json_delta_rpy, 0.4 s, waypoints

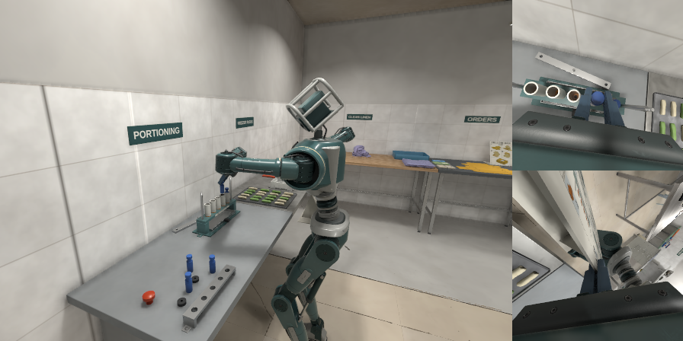R 108 -409 187, -40 61 -68, -87 -1 50, 2. L 549 29 226, 57 1 -82, 0 -100 -1, 21. Base. Camera -157 1169 638, 38 -89 -25, -92 -40 1

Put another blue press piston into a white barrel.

{"right": {"position": {"x": -0.1, "y": 0.0, "z": 0.3}, "rotation": {"roll": 0.0, "pitch": 0.2, "yaw": 0.0}, "grip": 0.00}, "left": {"position": {"x": -0.3, "y": -0.4, "z": -3.4}, "rotation": {"roll": 0.0, "pitch": -0.1, "yaw": 0.1}, "grip": 0.15}}
